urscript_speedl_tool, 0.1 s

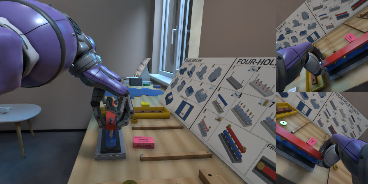R -60 155 402, 0 100 -1, 99 1 16, 26, tips 15 26 124, 24 66 126, 7 66 125, -11 43 56. L -97 155 625, 0 100 0, -99 0 -17, 26, tips 15 -27 124, 23 -68 125, 6 -68 125, -10 -43 56. Base. Camera 247, 1 19 98, 100 -4 0

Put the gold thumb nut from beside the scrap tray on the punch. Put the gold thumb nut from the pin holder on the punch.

speedl(in_tool([0.000, 0.000, 0.000, 0.00, 0.00, 0.00]), a=5) # right
rq_move(159) # right
set_thumb([0.000, 0.009, 0.000]) # right
set_index([0.000, 0.000, 0.000]) # right
set_middle([0.000, 0.000, 0.000]) # right
set_ring([0.005, -0.012, 0.019]) # right
speedl(in_tool([0.000, 0.000, 0.000, 0.00, 0.00, 0.00]), a=5) # left
rq_move(163) # left
set_thumb([0.000, 0.000, 0.000]) # left
set_index([0.000, 0.000, 0.000]) # left
set_middle([0.000, 0.000, 0.000]) # left
set_ring([0.000, 0.002, 0.009]) # left
set_base([0.000, 0.000, 0.00])
